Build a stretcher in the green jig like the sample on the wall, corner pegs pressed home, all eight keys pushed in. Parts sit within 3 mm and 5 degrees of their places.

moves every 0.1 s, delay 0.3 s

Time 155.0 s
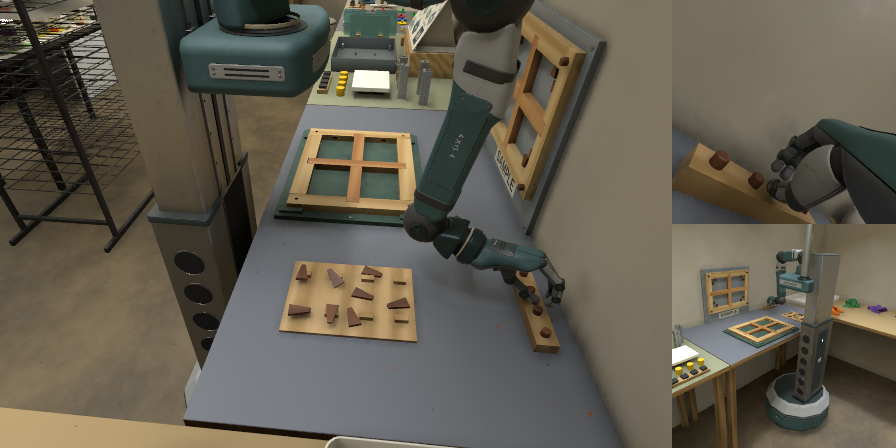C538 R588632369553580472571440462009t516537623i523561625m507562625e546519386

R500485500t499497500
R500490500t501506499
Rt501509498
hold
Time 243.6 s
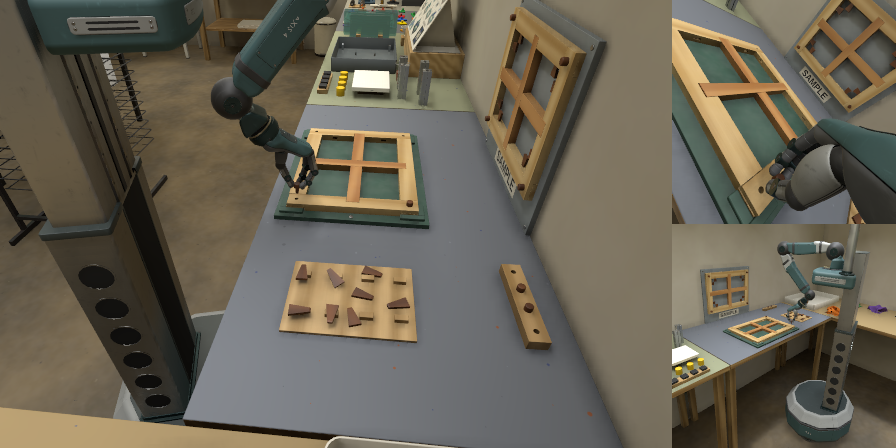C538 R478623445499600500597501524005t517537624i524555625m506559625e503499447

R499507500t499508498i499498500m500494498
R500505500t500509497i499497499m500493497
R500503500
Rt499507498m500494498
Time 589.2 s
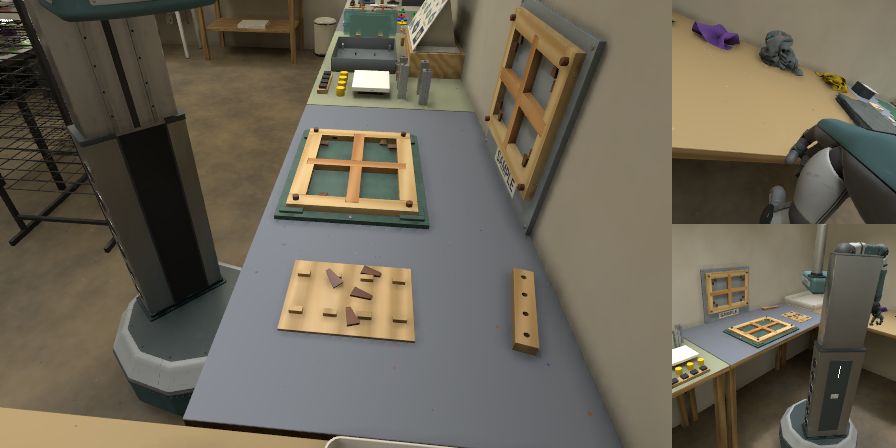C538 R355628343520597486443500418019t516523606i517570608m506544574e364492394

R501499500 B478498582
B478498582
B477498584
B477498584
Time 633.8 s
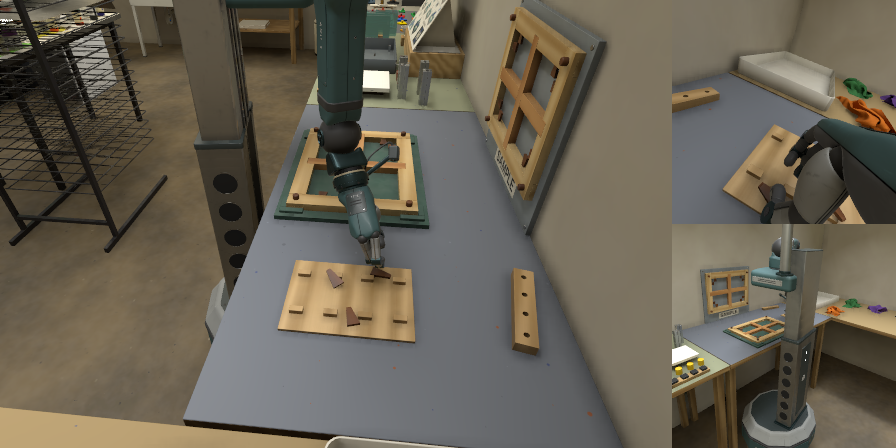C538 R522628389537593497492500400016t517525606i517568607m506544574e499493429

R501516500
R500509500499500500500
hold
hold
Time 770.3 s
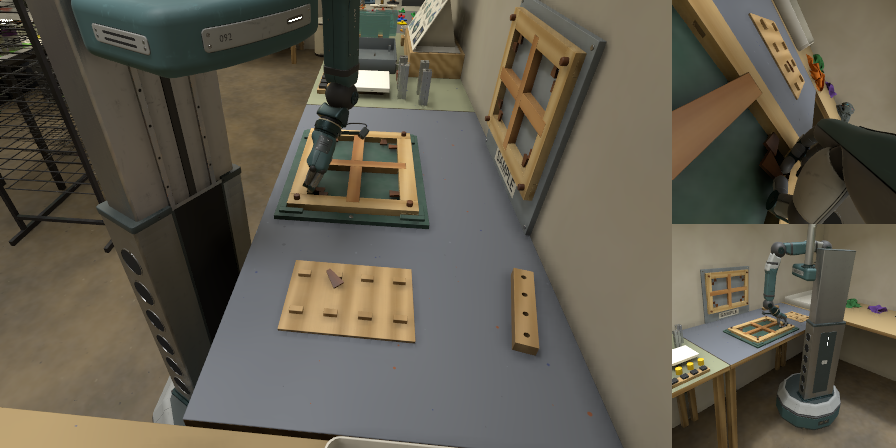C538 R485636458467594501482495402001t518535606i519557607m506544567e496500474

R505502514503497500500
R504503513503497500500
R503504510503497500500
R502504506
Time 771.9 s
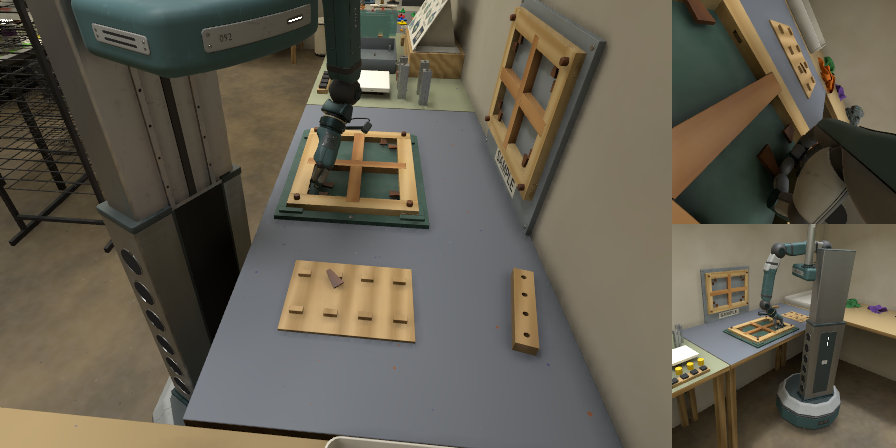C538 R488638466467594505487500401000t518535605i519556608m506544567e495501475

Rm500500505
Rm500500505
hold
Rm500500502
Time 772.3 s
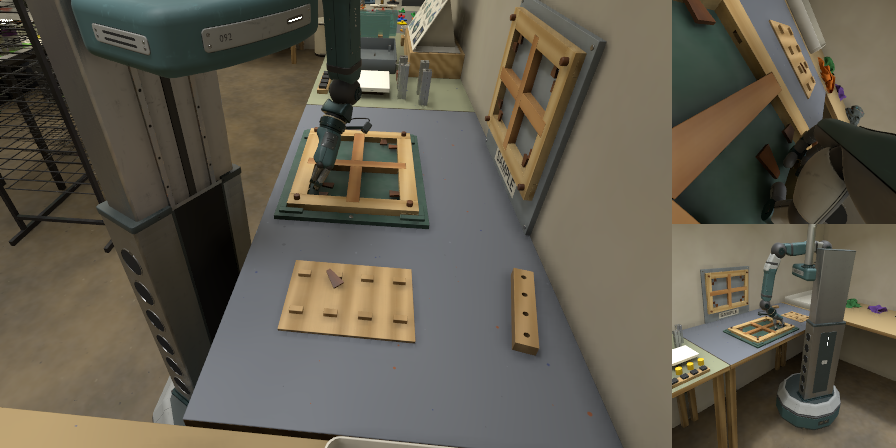C538 R488638466467594505487500401015t517526606i517568608m506544570e495501475

hold
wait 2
R504500499500498505500
R509500499500496509500
R511500499500495511500
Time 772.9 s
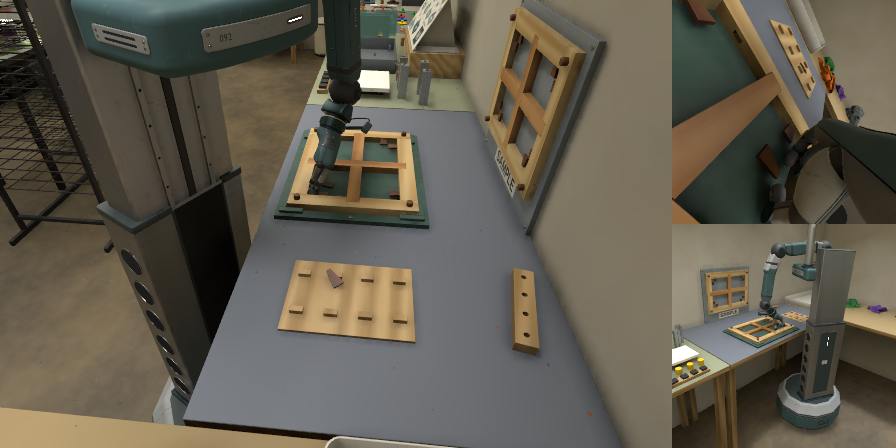C538 R488638466467594505487500401015t517526606i517568608m506544574e495501475

R511500500501495511500
R507501499501496508500
R503502499501498504500
R501502500500499502500
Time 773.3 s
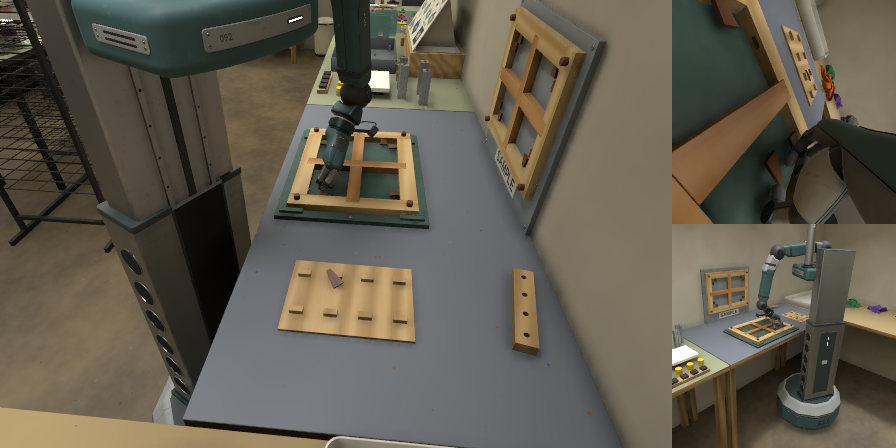C538 R492638466453588502494500400016t517526606i517568608m506544574e500505472

hold
hold
hold
Rt501505500i501495500
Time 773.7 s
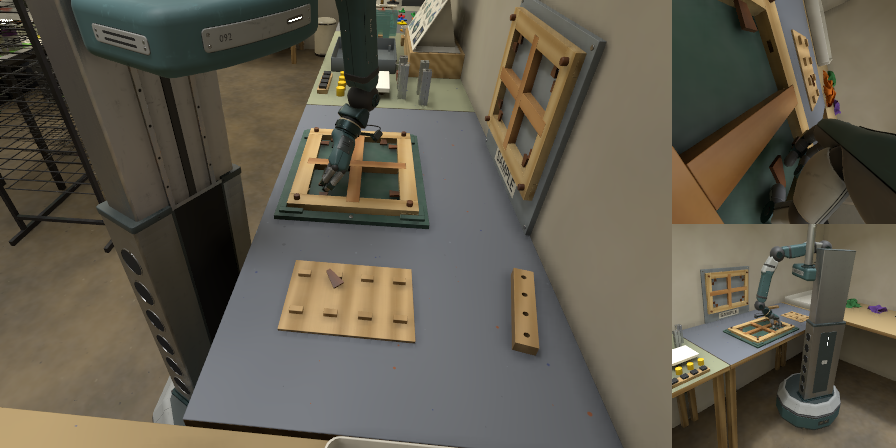C538 R493638465449586502496500400016t517526606i517568608m506544574e501507471

hold
Ri501495500
Rt500502500i500495500
Ri500495500
Rt499497500i500495500
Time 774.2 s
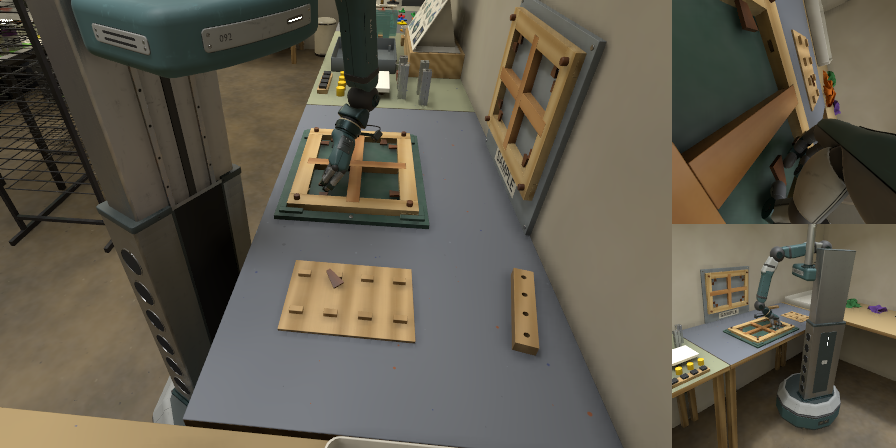C538 R493638465449586502496500400009t518530607i518564608m506544574e501507471

Ri501495500
Ri501495500
Rt500498500i501495500
Ri500495500
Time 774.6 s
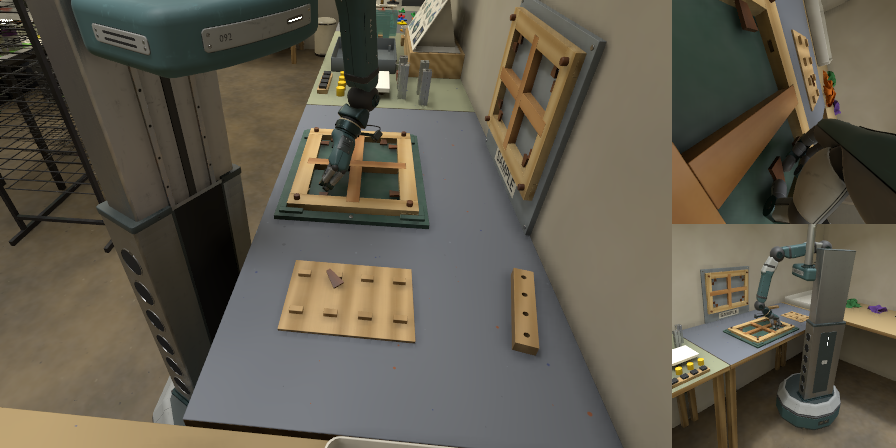C538 R493638465449586502496500400007t517529606i518559608m506544574e501507471

Rt501501500i500499500
Rt500504499i500499499
Ri500499498m500500497
Rt500504499i500497498
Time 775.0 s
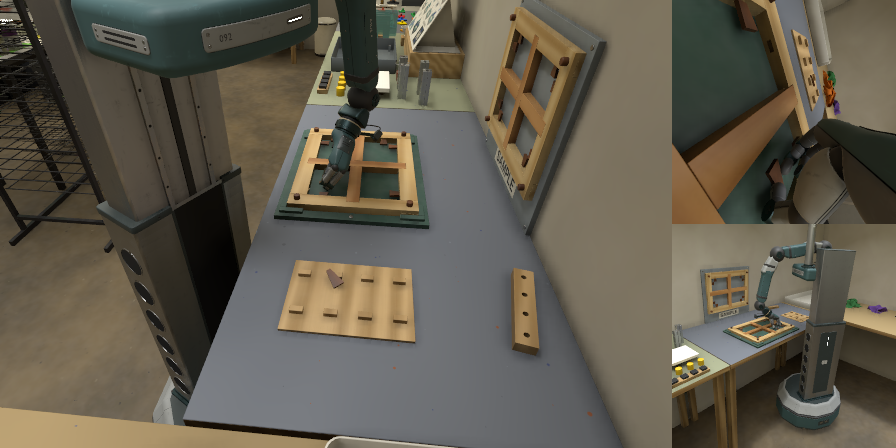C538 R493638465449586502496500400007t517527607i519554608m506544574e501507471

Ri501496498m500500497
Rt501501499i501497499m500500497
R500501499t501502499i501496498m500500497
Ri501495498m500500497
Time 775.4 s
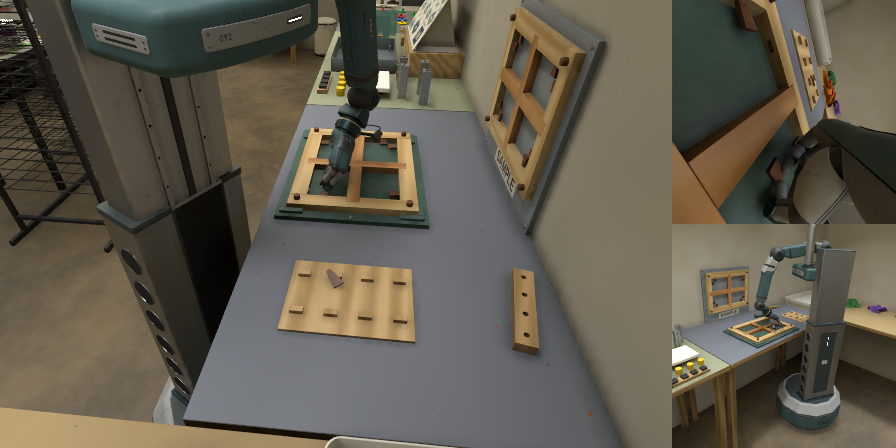C538 R493638466449586502496500400004t517530607i519555608m506544570e501507471

R500499499t500503498m500500497
R500494499t500503498i501494497m500500497
R500488500m500500497
R500482500t500500499i500496498m500501498
R500483500
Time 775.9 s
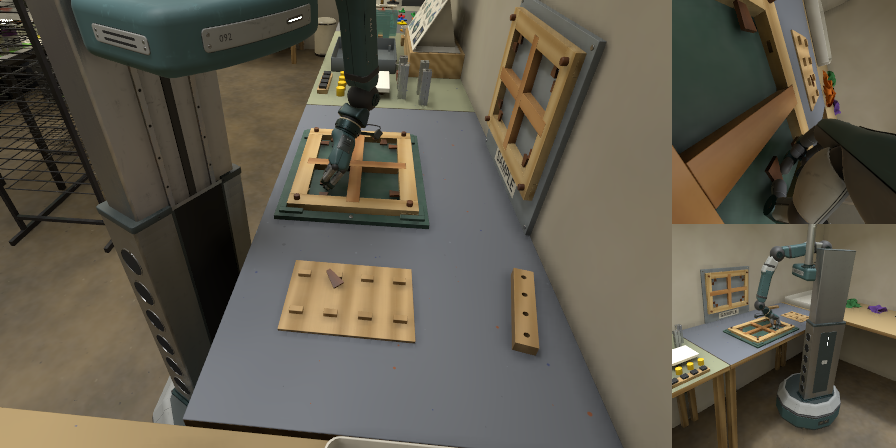C538 R493637465449586502496500400004t518531607i519555609m506544566e501506471

Rm500500501
hold
R500500500
hold
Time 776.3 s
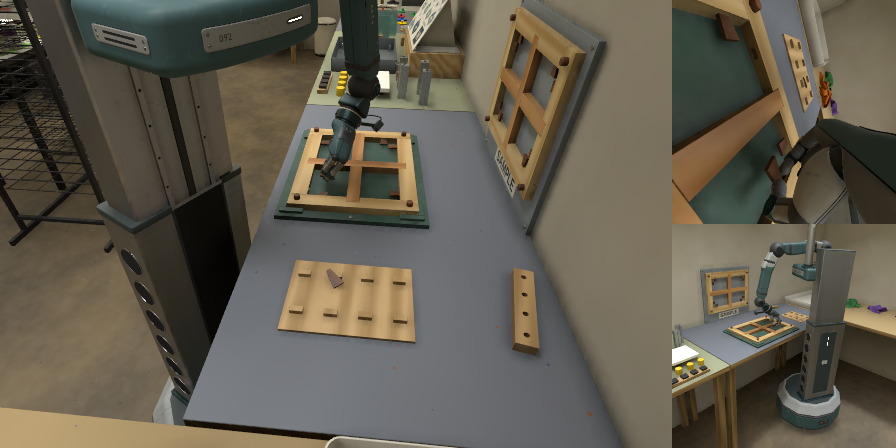C538 R493631465449586502496500400004t518530606i519554608m506545564e501500471

R497500496498501499500
R492501489495503498500
R488502484493504498500
R488503482493504498500
R490506485494503499500
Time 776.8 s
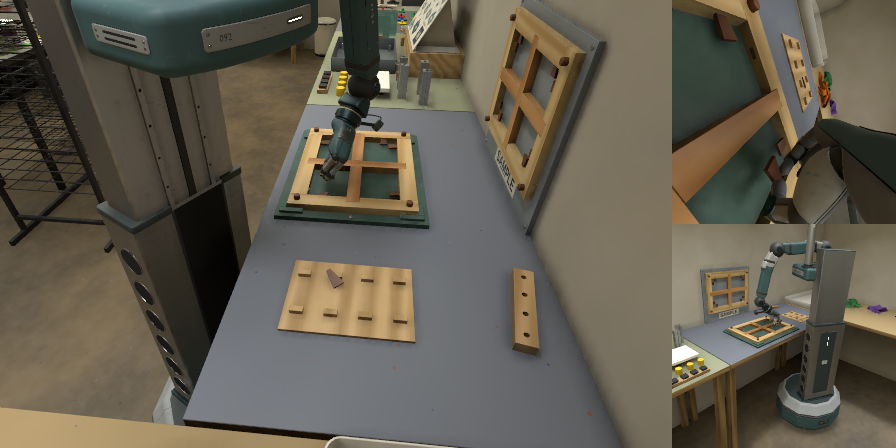C538 R492631464450587501495498400004t518530606i519554608m506544565e501500471

R494509491
R497509496
R499507499
R500504499
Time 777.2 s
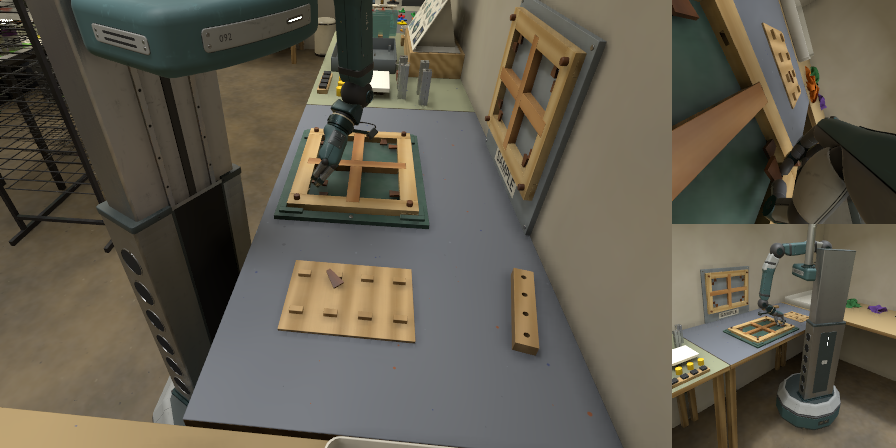C538 R487633458451587495490489401004t518530606i519554608m506544565e500503472

R500502500500500499500
hold
R500500500
R500499500500500500500
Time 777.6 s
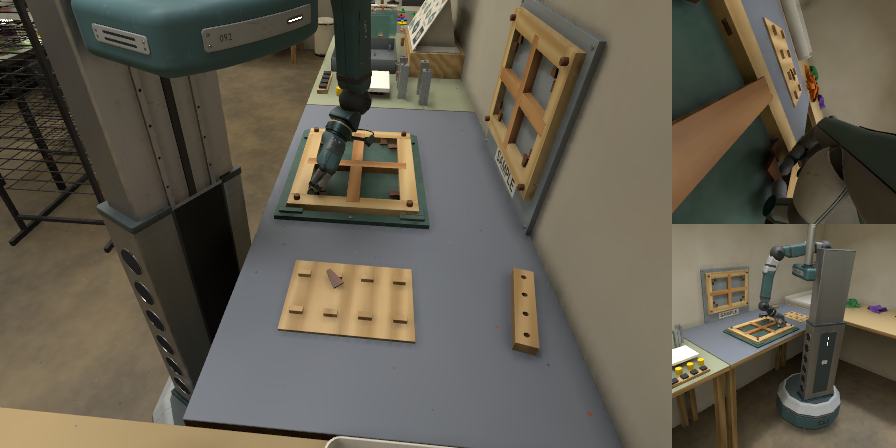C538 R487636457451587495490489401004t518530606i519554608m506544565e500505471

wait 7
R499500499
hold
hold
R500500500
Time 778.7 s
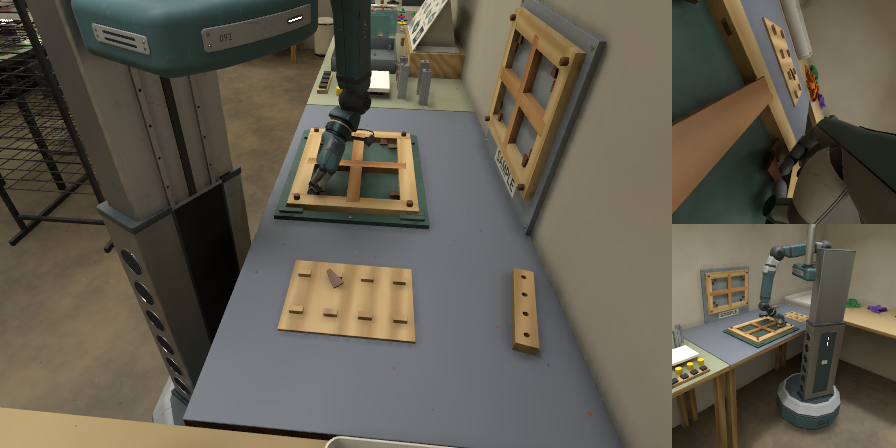C538 R487636457452588495489489401004t518530606i519554608m506544565e500505472

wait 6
R499500500
hold
R499500500
R499500500
R499500500500499500500
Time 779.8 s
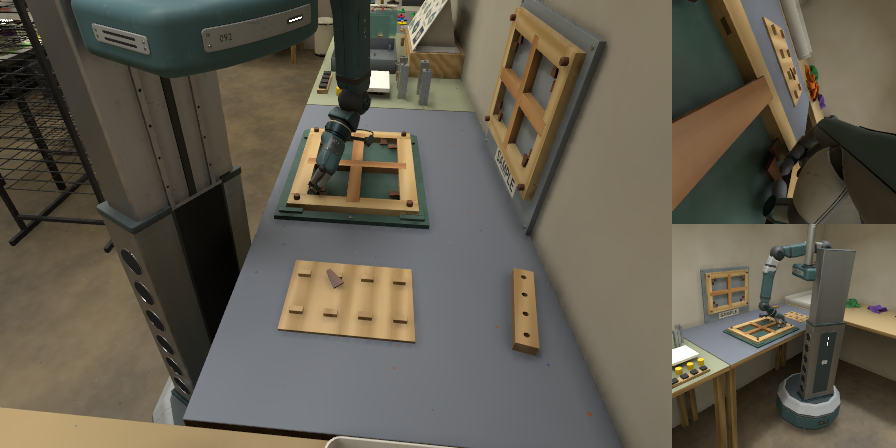C538 R487636457452588495490489401004t518530606i519554608m506544565e499505472

R499500500
R499500500
hold
hold
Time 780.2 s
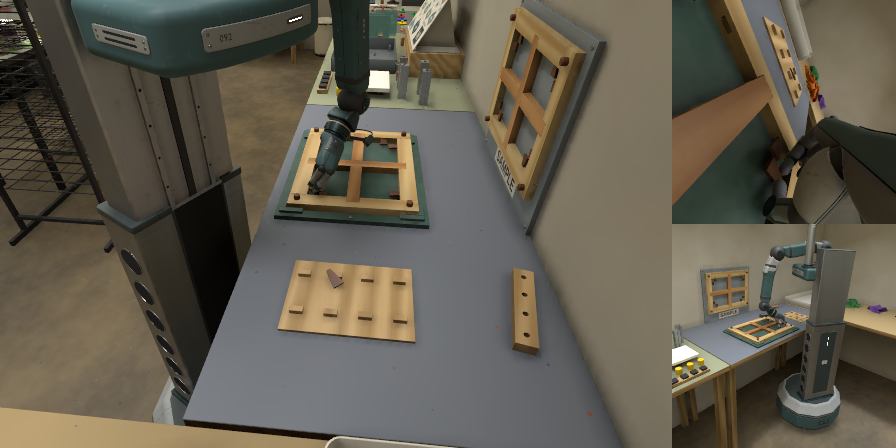C538 R486636457452588495490489401004t518530606i519554608m506544565e499505472

Rt499502500i501496498m500500501
hold
Ri501497498
Rm500500501
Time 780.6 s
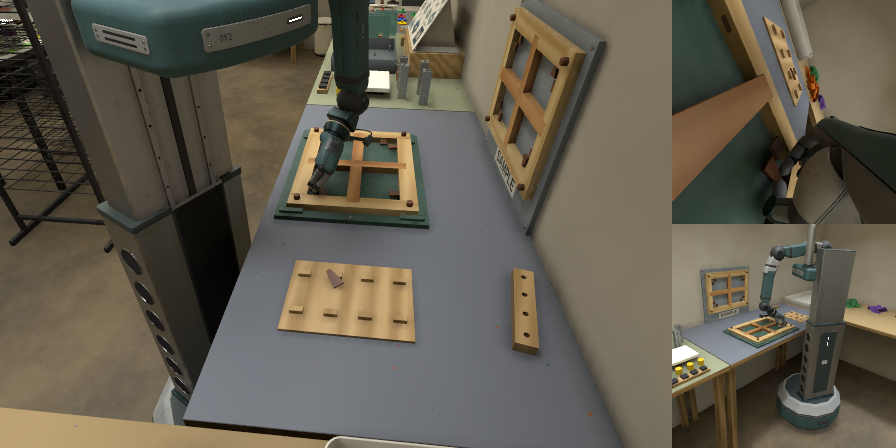C538 R486636457452588495490489401004t518530606i519554608m506544566e499505472

Rm500500502
Rt500501498
hold
Ri500497499
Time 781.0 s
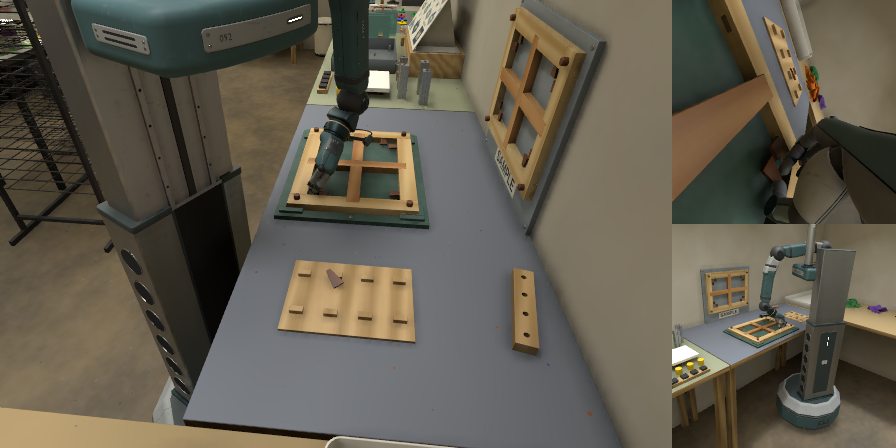C538 R486636457452588495490489401003t517531608i519554608m506544567e499505472

Ri500498499
Rm500500501
hold
R500500499500500501500m500500502
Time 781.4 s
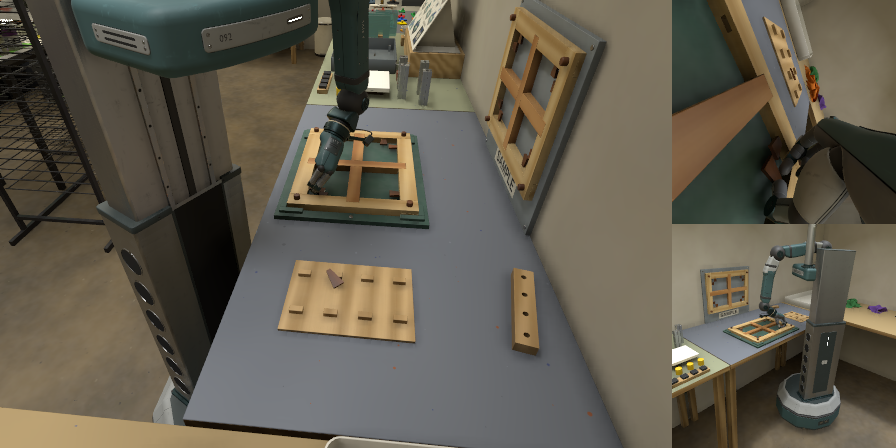C538 R486636457452588495490489401003t517531606i519554608m506544568e499505472

R501500499500499502500
R501500500501498503500
R501500500501497504500
R500500500501497504500m500500501
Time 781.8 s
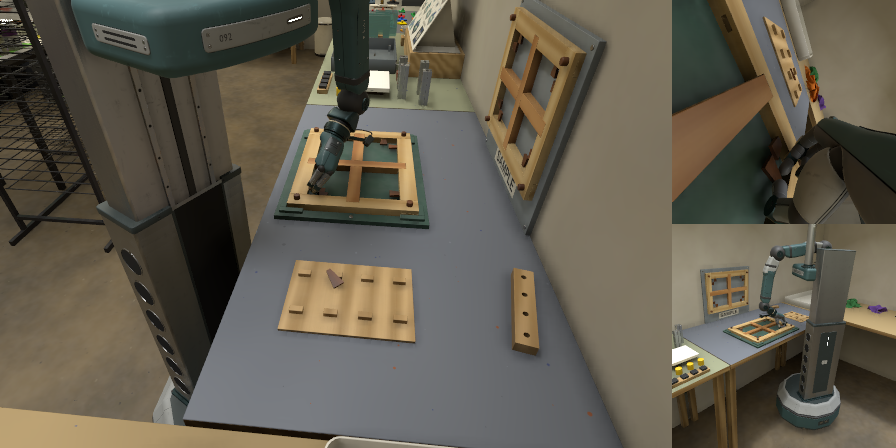C538 R486636457451587494491488401003t517531606i519554608m506544569e499506472

R500500500501498503500
R500500500501499502500
R499500499500499501500
hold
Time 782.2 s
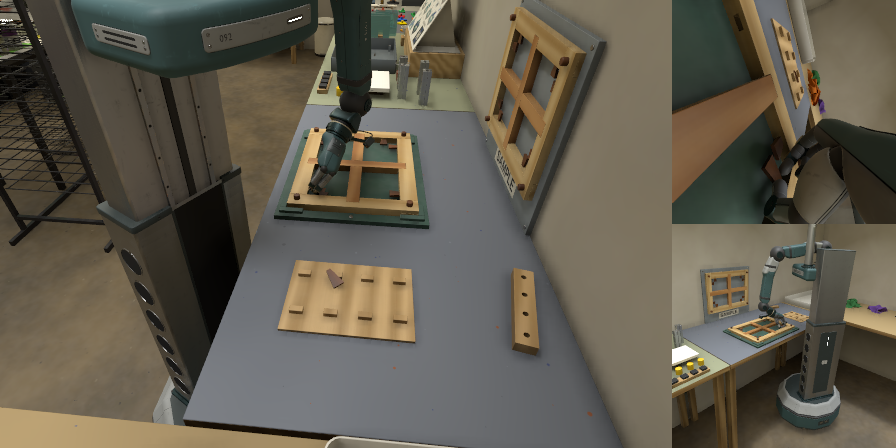C538 R486636457446584494495490401003t517531606i519554608m506544570e500507471

R499500500
hold
hold
R500500500500500499500
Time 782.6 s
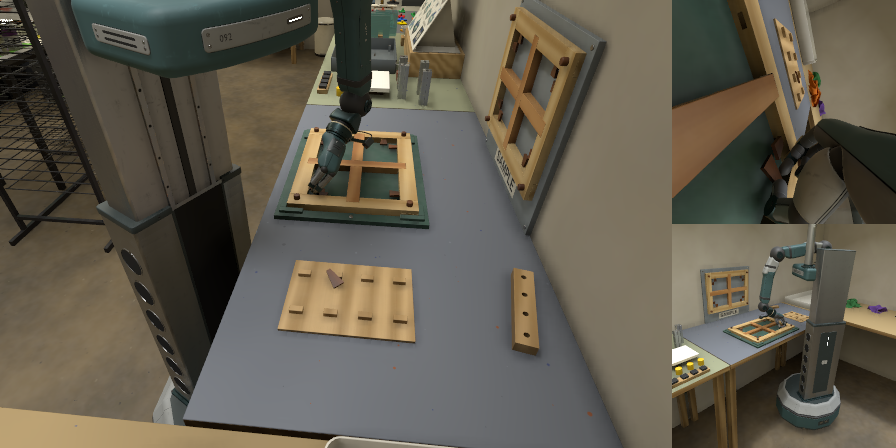C538 R486636457446584494496490401003t517531606i519554608m506544571e500507471

R500500500500501498500
hold
R499499499
hold
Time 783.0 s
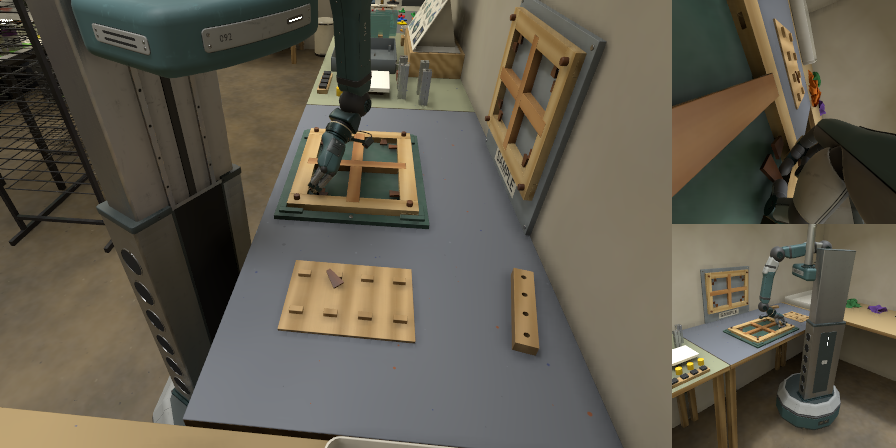C538 R486636457447584494495490401003t517531606i519554608m506544571e500507472

R499500500500500499500
R499500500
R499500500i500499500
hold
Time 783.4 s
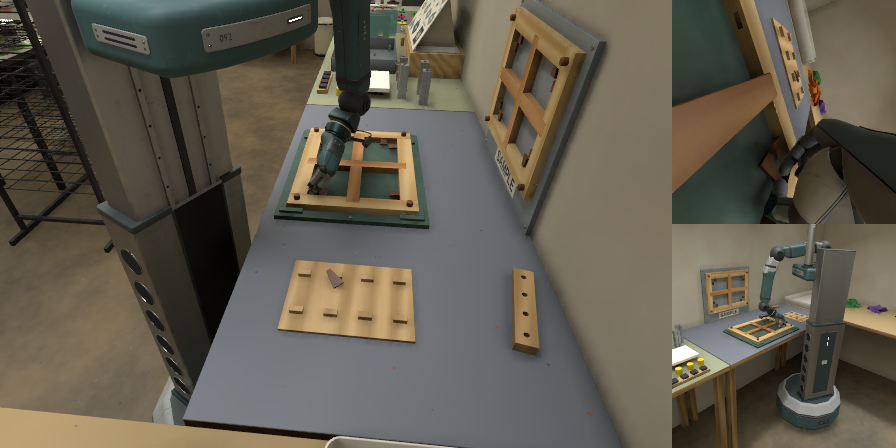C538 R486636457447585494495490401002t517531606i519553607m506544571e499506472

hold
hold
hold
R501499501
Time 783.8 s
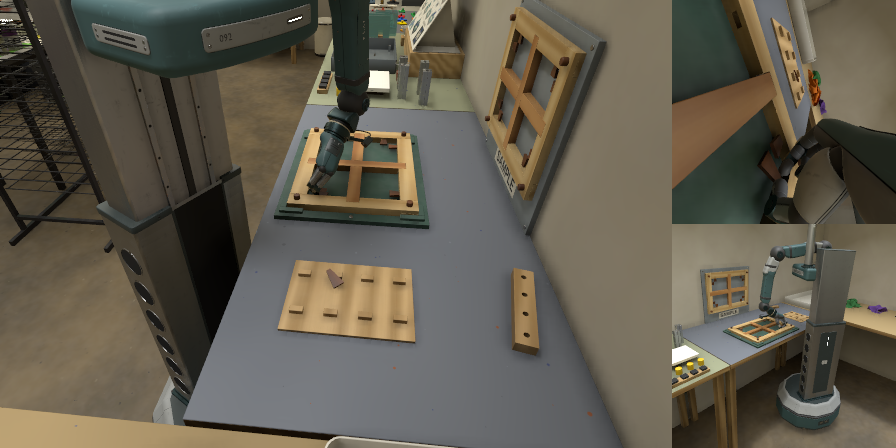C538 R486636457448585494495490401002t517531606i519553608m506544571e499506472

R502498504
R502498507500500499500
R502499509501499497500
R501500511503500496500
R501500511504500494500
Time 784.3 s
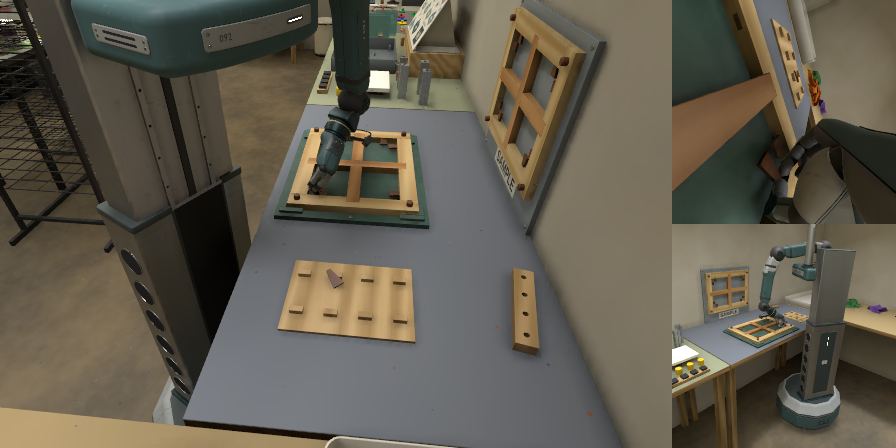C538 R486636458448585494495490401002t517531606i519553608m506544571e499506472

R501500511505500494500
R501500511505500494500
R502501510504501495500
R501502507503500497500
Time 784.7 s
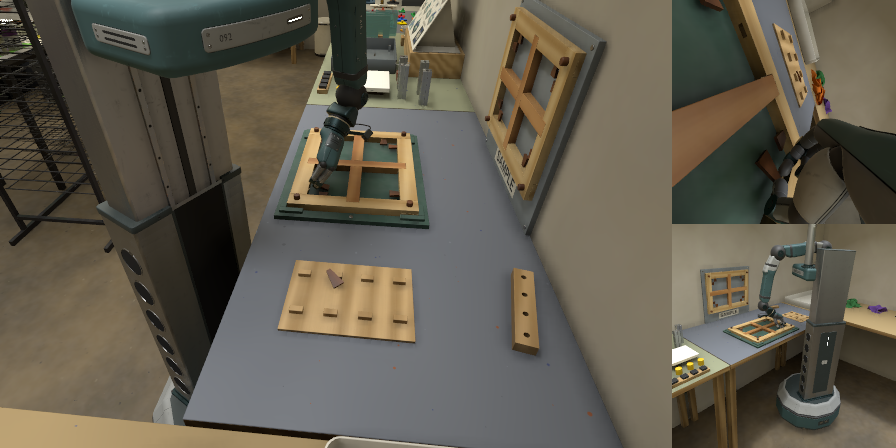C538 R487636463454589498495495400002t517531606i519552608m506544571e496503474

R501503503t500504501i500498500m500500504
R500502500
Rt500504500i500499500
Rt500504500
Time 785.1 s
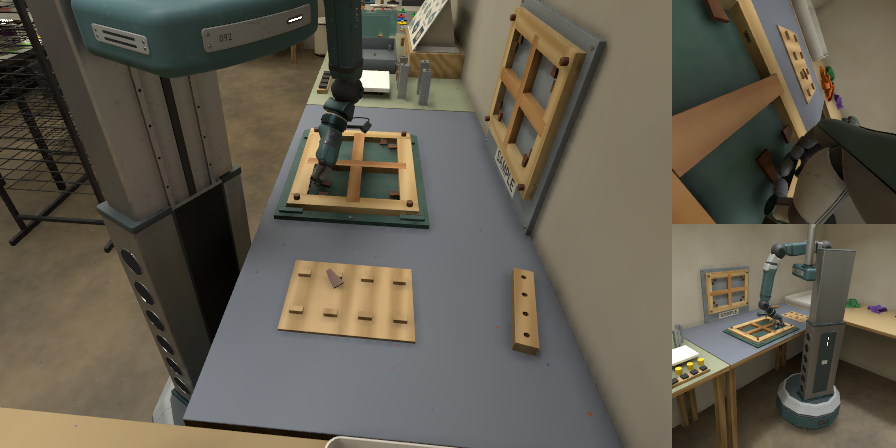C538 R488636467459591502494500400002t517531606i519552608m506544571e495501475

R500500500t500504500
Rt500504500
Rt500505500
Rt500505500
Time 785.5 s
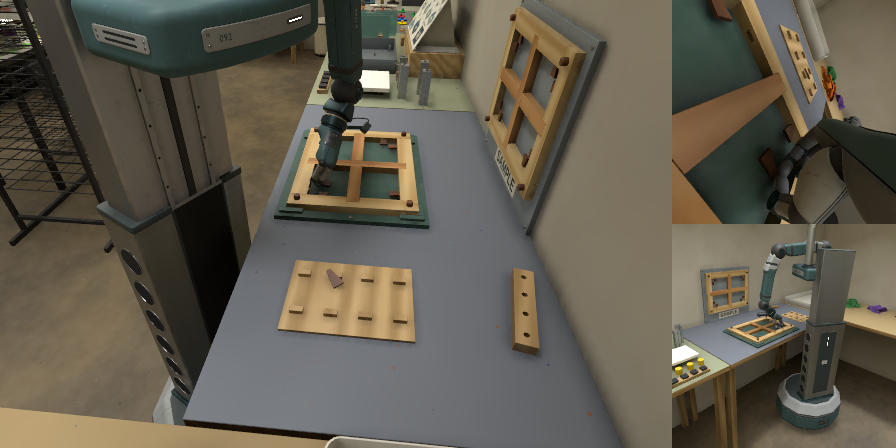C538 R488637467459591502495500400000t517536606i519551608m506544574e495502475

Rt500501500
R500498500t500496500i499505500
R500497500t500489500i498512500
R501497500500501499500t500486501i498515500
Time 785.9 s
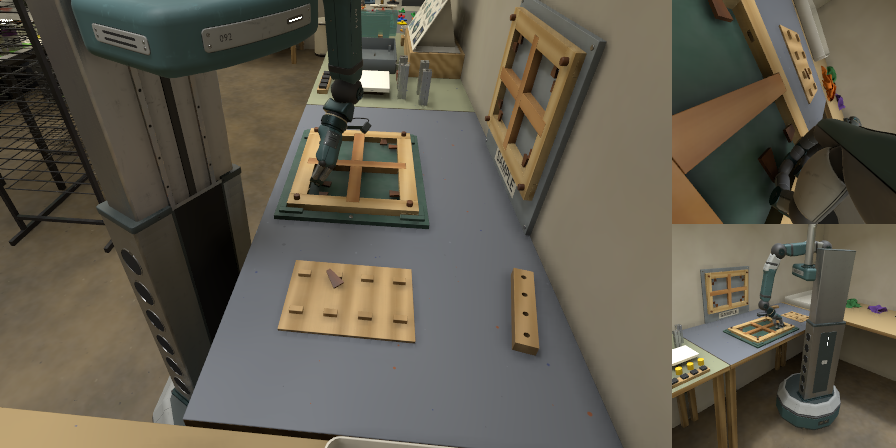C538 R488637467459591502495500400000t517540607i519552608m506544574e495502475

R502498500500502499500
R503499499500502498500i499506499
R503500499500503498500t500498498
R504500500500504497500t500499498
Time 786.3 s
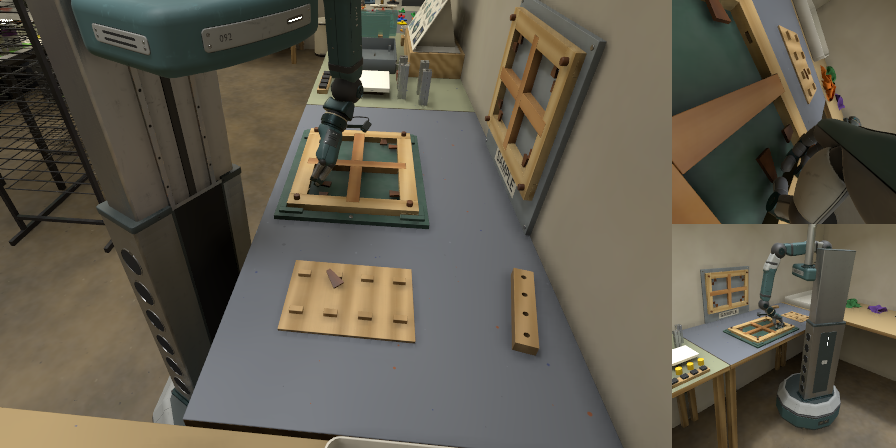C538 R488636467460592503494500400010t517529608i517565608m506544575e495501475

R504501500500504497500
R503502500500503498500
R502504500500502499500
R501504500
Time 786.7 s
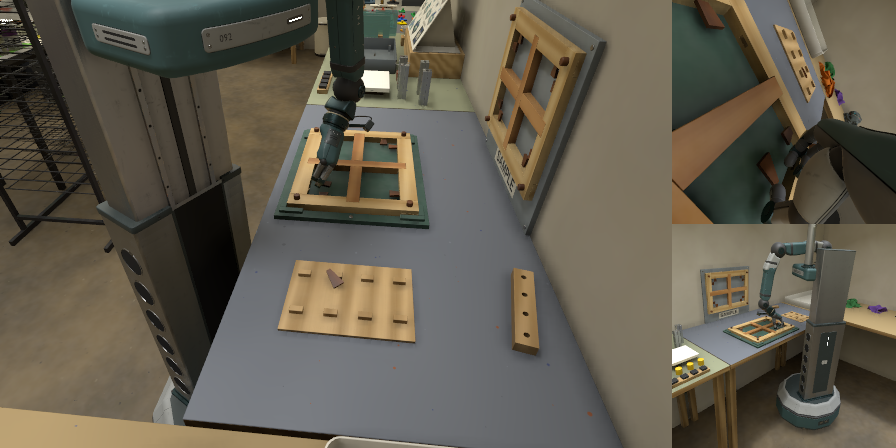C538 R490636467464593504489500401015t517526606i517568607m506544575e497500474

R500504499
R500504500
R500503500
R500502500
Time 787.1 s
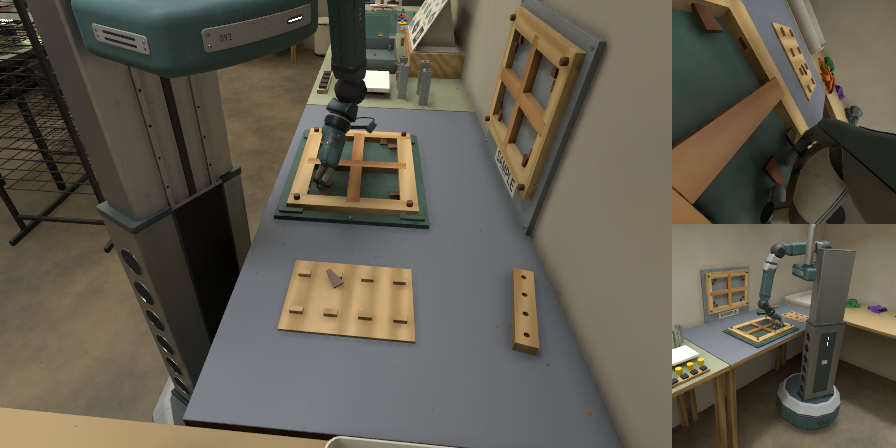C538 R491638467465594505487500401016t517525606i517568607m506544575e497502474

hold
hold
Rt501505500i501496500
hold
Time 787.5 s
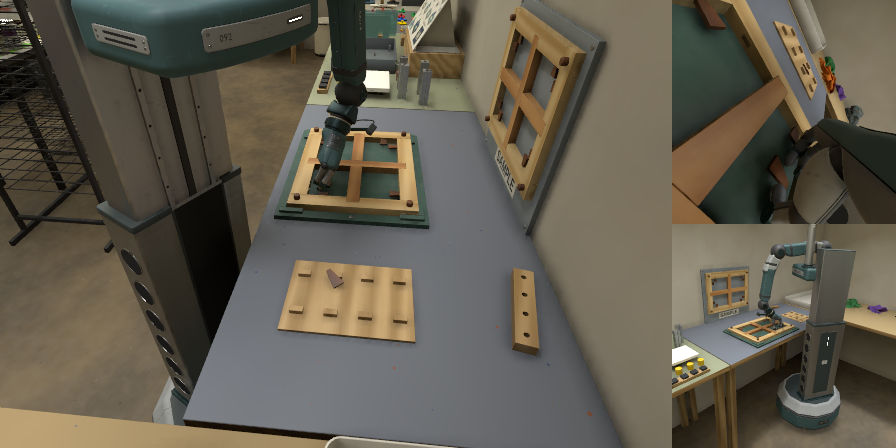C538 R491639467465594505486500401016t517525606i517568607m506544575e497503474

Ri500496500
Rt500502500i500496501
Rt500501500i500496501
Rt500501500i501496500
Rt500503500i501495500
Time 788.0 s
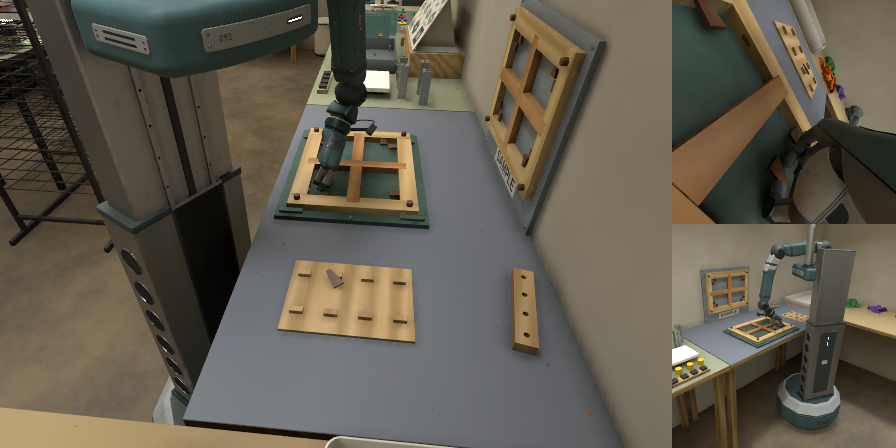C538 R491639467465594505486500401009t518530606i518564607m506544575e497503474

Rt500503500i501495500
R500500500t500504500
Rt500500499i499500500
Rt500502498i500498498m500500498
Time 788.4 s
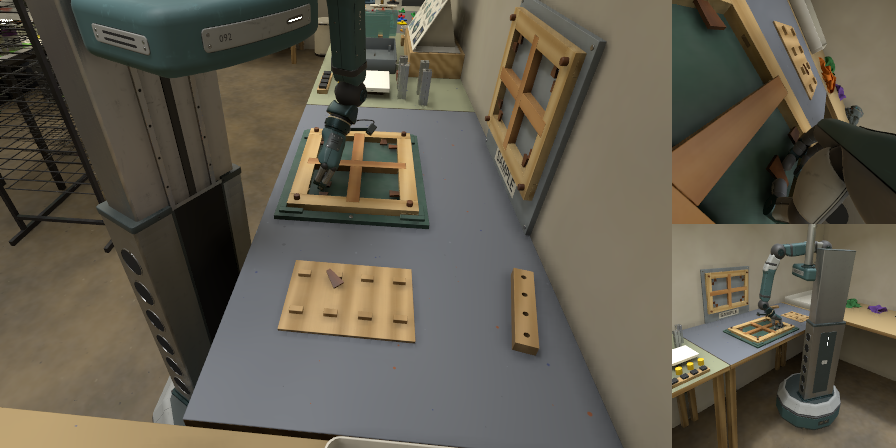C538 R491639467465594505486500401005t518532606i519559607m506544575e497503474

Rm500500497
Rt501503499i501497499
Ri501496499m500500497
R500499499t501503499m500500497
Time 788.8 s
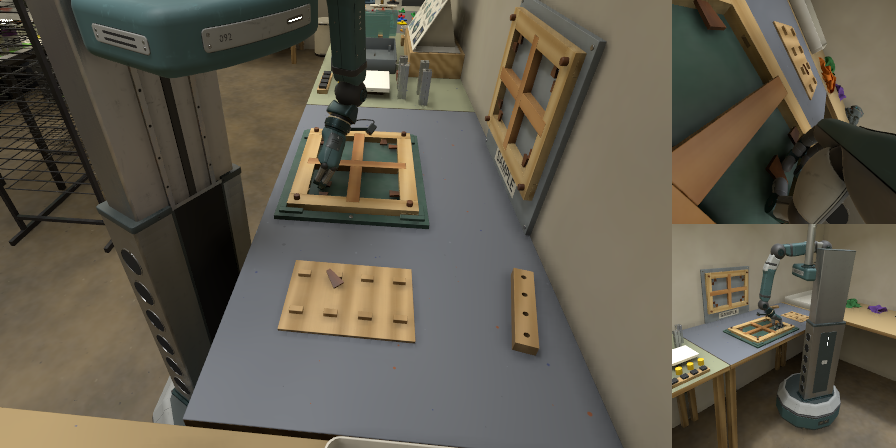C538 R491639467465594505487500401004t517533606i518559607m506544574e497503474

R500495500t500504499i500495498m500500497
R500490500t500505498i500494497m500500497
R500484500t500504498i501496498m500500497
R500482499t500502499i500498499m500500497
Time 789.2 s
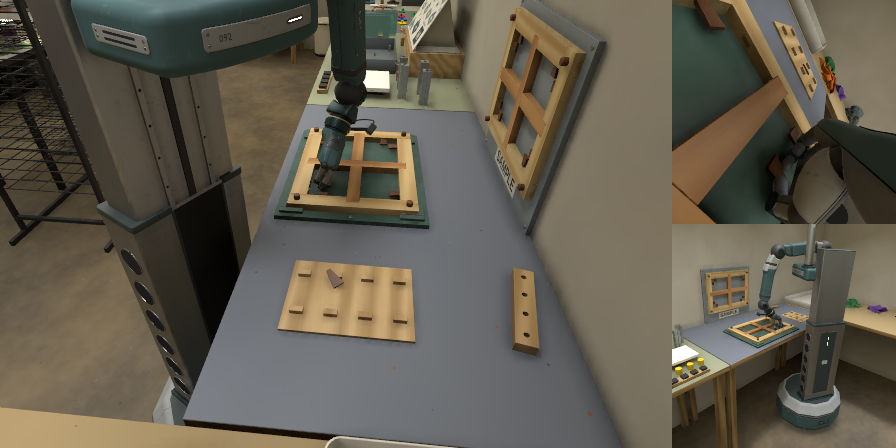C538 R491638467465594505486500401002t518534606i519558607m507544570e497502474

R500489500
hold
R499500500499500500500
Rm500500501
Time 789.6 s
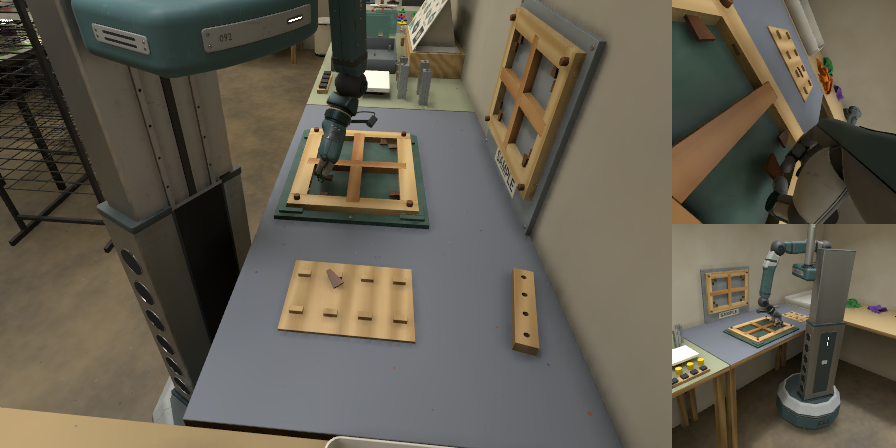C538 R491632467465594505486501401002t518534606i518557607m507544566e497495474

hold
hold
hold
R501501499
